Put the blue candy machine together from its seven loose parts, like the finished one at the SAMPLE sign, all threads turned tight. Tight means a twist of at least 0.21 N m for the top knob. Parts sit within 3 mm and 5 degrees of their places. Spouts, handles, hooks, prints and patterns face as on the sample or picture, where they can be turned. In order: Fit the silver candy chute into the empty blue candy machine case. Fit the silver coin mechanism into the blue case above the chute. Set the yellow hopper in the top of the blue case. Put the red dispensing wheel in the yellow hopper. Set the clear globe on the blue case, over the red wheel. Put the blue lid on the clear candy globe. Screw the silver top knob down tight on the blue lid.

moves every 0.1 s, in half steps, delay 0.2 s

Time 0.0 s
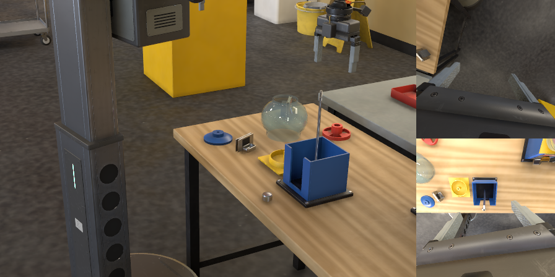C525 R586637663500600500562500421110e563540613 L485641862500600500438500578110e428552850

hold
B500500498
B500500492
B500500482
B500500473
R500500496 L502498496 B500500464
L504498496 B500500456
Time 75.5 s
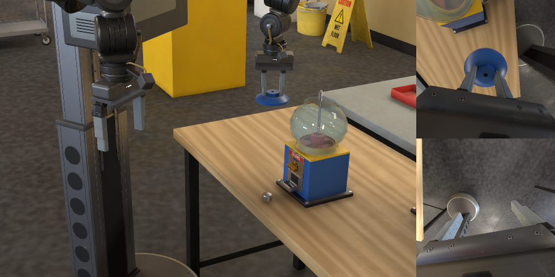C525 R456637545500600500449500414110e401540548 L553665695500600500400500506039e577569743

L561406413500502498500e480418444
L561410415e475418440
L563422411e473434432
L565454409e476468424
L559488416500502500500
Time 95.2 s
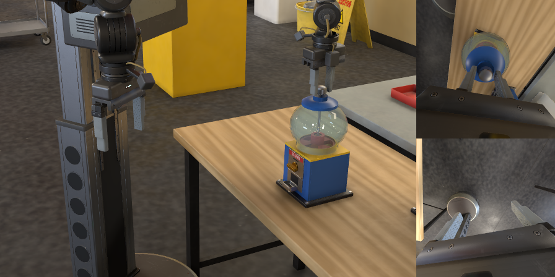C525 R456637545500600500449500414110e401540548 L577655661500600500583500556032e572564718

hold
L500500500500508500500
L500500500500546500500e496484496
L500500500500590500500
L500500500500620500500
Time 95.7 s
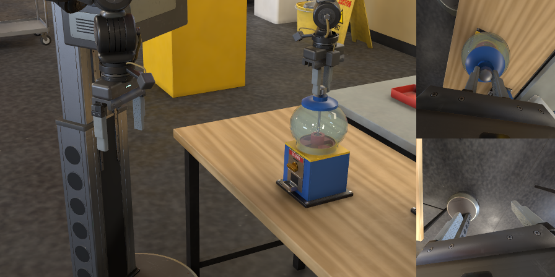C525 R456637545500600500449500414110e401540548 L577655661500600500584500554027e572563717

L500500500500630500500e491472489
L500500500500632500500
L500500500500628500500
L498500500500630500500
L498500500500628500500
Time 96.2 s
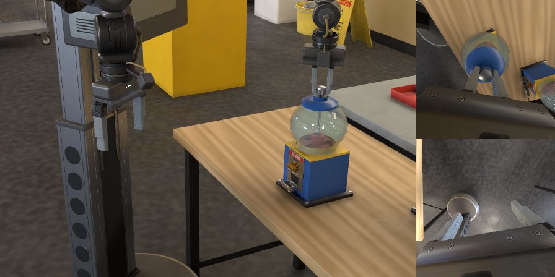C525 R456637545500600500449500414110e401540548 L577655661500600500592500461027e570556715

L498500500500630500500e494488494
L498500500500630500500e500500500
L498500500500630500500e502504502
L498500500500628500500e500502498
L498500500500630500500e500500500
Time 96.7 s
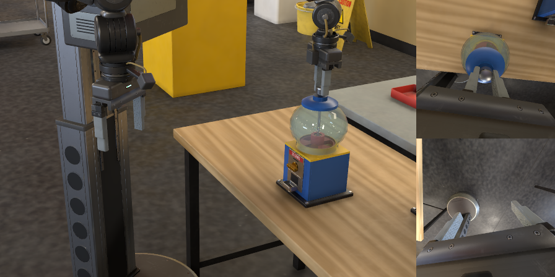C525 R456637545500600500449500414110e401540548 L577655661500600500512500401027e569554714

L498500500500630500500
L498500500500628500500e502504502
L498500500500628500500
L498500500500628500500e504508504
L498500500500630500500
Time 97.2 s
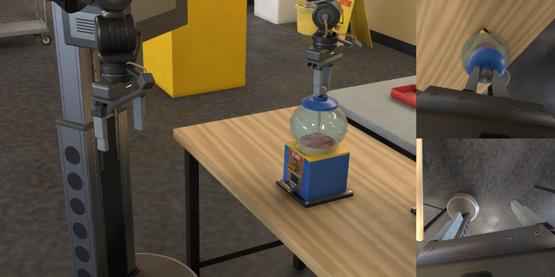C525 R456637545500600500449500414110e401540548 L577655661500600500419500441027e569554714

L500500500500628500500e502502504
L500500500500630500500e500498502
L500500500500628500500e502502504
L500500500500630500500e502502504
L500500500500628500500
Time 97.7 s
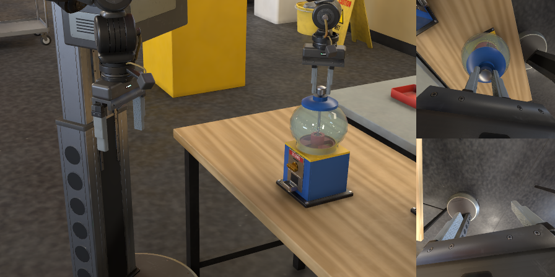C525 R456637545500600500449500414110e401540548 L577655661500600500409500541027e569554714

L500500500500628500500
L500500500500628500500
L500500500500622500500
L500500500500582500500
L500500500500538500500
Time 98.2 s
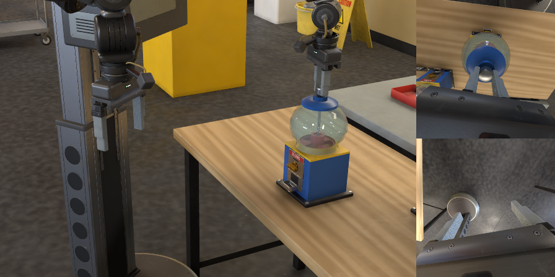C525 R456637545500600500449500414110e401540548 L577655661500600500491500600027e567551712

hold
hold
hold
L500500500500500500513
hold
hold
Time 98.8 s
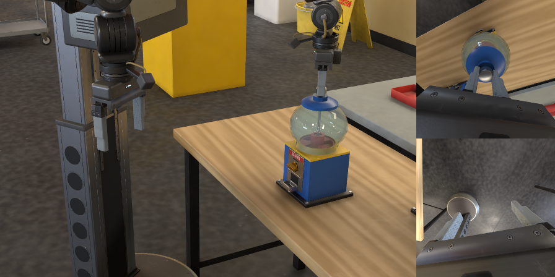C525 R456637545500600500449500414110e401540548 L577655661500600500517500598027e567550711

hold
L500500500500474500500
L500500500500430500500
L500500502500390500500
L500498502498374500500
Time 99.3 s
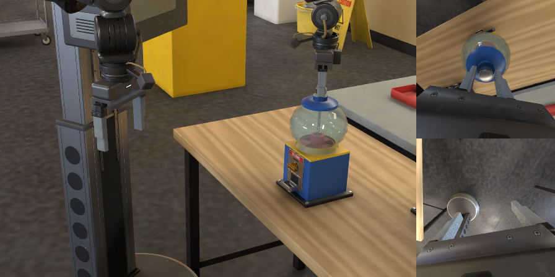C525 R456637545500600500449500414110e401540548 L577655661500600500508500600040e567551712

L500500502498370500500
L500500500500370500500
L500500500500370500500
L500500500500372500500
L500500500500372500500
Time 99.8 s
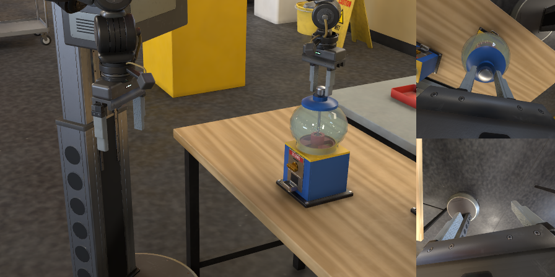C525 R456637545500600500449500414110e401540548 L577655661500600500419500559040e571558715

L500500500500370500500
L500500500500372500500e506520506
L500500502500370500500e502506502
L500500500500370500500e500500500
L500500500500370500500e498498496
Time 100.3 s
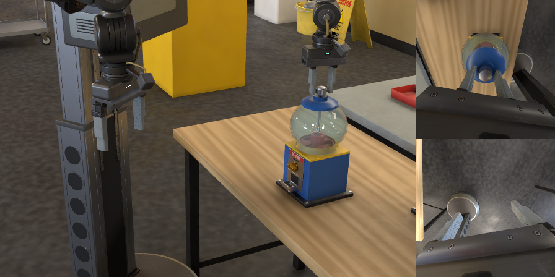C525 R456637545500600500449500414110e401540548 L577655661500600500409500459040e572563717

L498500500500372500500e500502500
L500498500500372500500e500494502
L500500500500372500500e500500500
L500500500500372500500e498498496
L500500500500370500500
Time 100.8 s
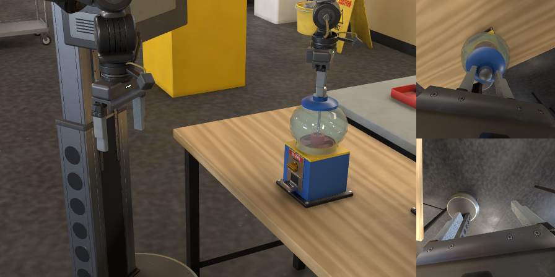C525 R456637545500600500449500414110e401540548 L577655661500600500492500400040e572563717

L500498500500372500500e500498500
L500500502500372500500
L500500502500372500500e498492498
L500502502500370500500
L500500500500370500500e498492498
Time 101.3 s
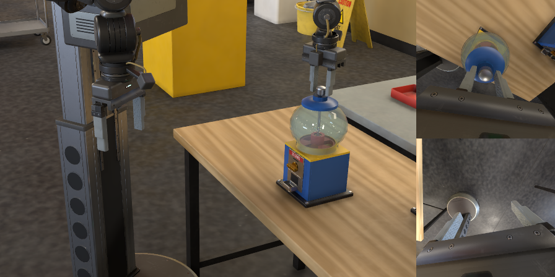C525 R456637545500600500449500414110e401540548 L577655661500600500588500453040e572564717

L498500500500370500500
L500498500500370500500e498492498
L500500500500396500460
L500500500500442500500
Le500500500
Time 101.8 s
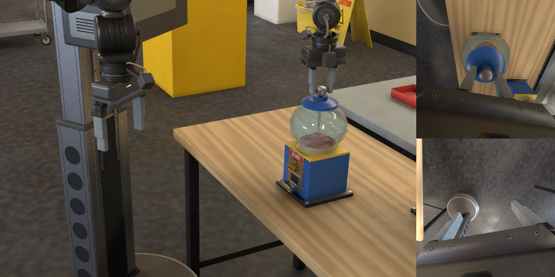C525 R456637545500600500449500414110e401540548 L577655661500600500590500544040e572563717

hold
hold
hold
L500500500500526502500
L500500500500570502500
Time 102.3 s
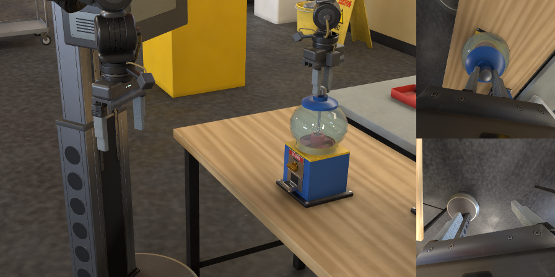C525 R456637545500600500449500414110e401540548 L577655661500600500582499558027e572563717

L500500500500608500500e494476496
L500500500500624500500
L500500500500630500500
L500500500500630500500e491470491
L500500500500630500500
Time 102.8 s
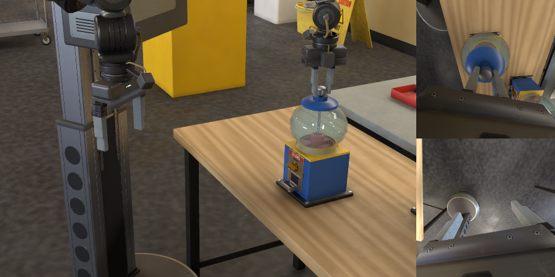C525 R456637545500600500449500414110e401540548 L577655661500600500600500492027e571559716

L500500500500630500500
L500500500500628500500e494486496
L500500500500630500500e500500500
L500500500500630500500e502504502
L500500500500630500500e502506502
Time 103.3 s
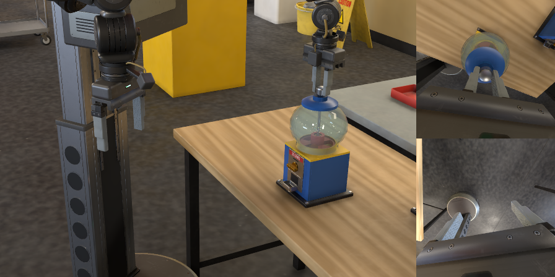C525 R456637545500600500449500414110e401540548 L577655661500600500542500409027e569554714

L500500500500628500500
L500500500500628500500e500500500
L500500500500628500500e502502502
L500500500500628500500e500502498
L500500500500630500500e500500500
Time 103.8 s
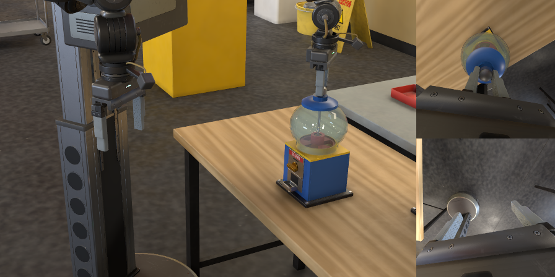C525 R456637545500600500449500414110e401540548 L577655661500600500442500419027e569554714

L500500500500628498500
L500500500500630498500e502502502
L500500500500628498500
L500500500500630500500e502506502
L500500500500630498500e500502500
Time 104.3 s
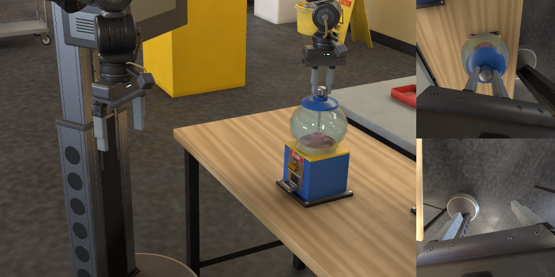C525 R456637545500600500449500414110e401540548 L577655661500600500401500511027e569554714

L500500500500630500500e502504504
L500500500500630500500
L500500500500628500500
L500500500500628500500
L500500500500604500500
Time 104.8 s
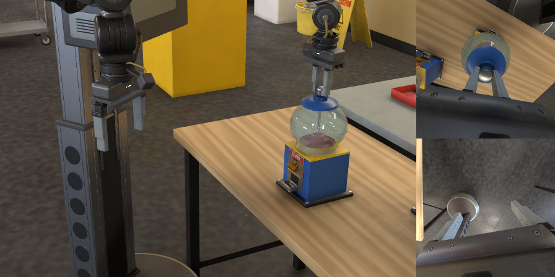C525 R456637545500600500449500414110e401540548 L577655661500600500471500596027e568553713

L500500500500558500500
L500500500500520500500
hold
hold
L500500500498500500513
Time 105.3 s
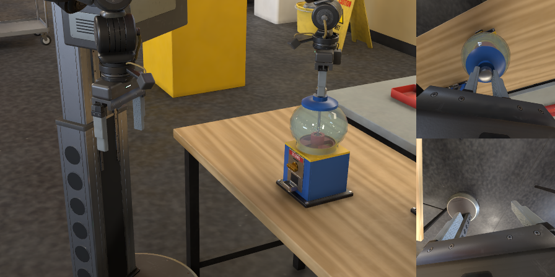C525 R456637545500600500449500414110e401540548 L577656661500600500517500599027e567550711

hold
hold
L500500500500500500500
L500500502500492500500
L500500500500452500500
